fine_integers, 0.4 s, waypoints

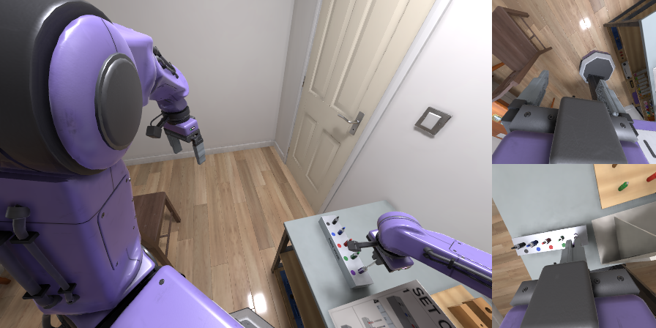R 486 -228 191, 19 -25 -95, -79 -61 0, 4. L 382 411 422, 0 0 -100, 0 -100 0, 94. Base. Camera 122 42 758, 63 37 -68, 51 -86 0
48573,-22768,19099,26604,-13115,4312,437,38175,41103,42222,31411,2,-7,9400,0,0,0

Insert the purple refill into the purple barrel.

48566,-22777,16940,26615,-13128,4323,48,38172,41101,42241,31408,4,-3,9400,24,3,0
